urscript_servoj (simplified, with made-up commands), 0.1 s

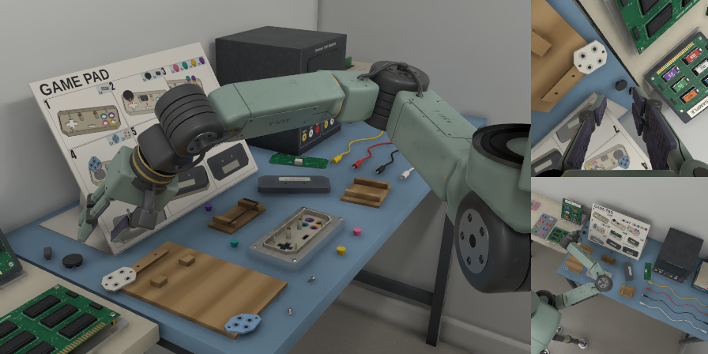R joints 49 98 -81 124 -115 76 -64, 765 124 82, 63 13 -76, 43 76 48, 39. Torso joints 571. Base. Camera 152 576 487, 53 -75 -41, -82 -58 0
servoj([0.8569, 1.7091, -1.4153, 2.1559, -2.0126, 1.3232, -1.1164])
rq_move(172)
set_torso([0.571])
set_base([0.000, 0.000, 0.0000])

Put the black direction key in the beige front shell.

servoj([0.8620, 1.6838, -1.4331, 2.1324, -2.0540, 1.2817, -1.1845])
